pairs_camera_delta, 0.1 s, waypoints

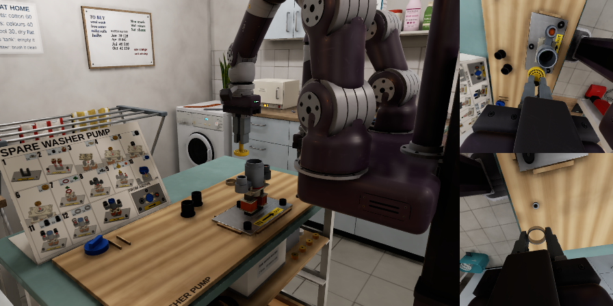R 263 56 1120, 1 96 28, -78 -17 61, 37. L 32 -41 924, 0 96 29, 78 18 -60, 11. Base. Camera 482, -1 -96 -29

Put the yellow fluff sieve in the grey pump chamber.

R: position x=+0 y=+0 z=+1 grip=-13 | L: position x=+37 y=+8 z=+17 rotation rx=+0.1 ry=+0.1 rz=-0.2 grip=-4 | base forward=+0 left=+0 turn_left=+0.0
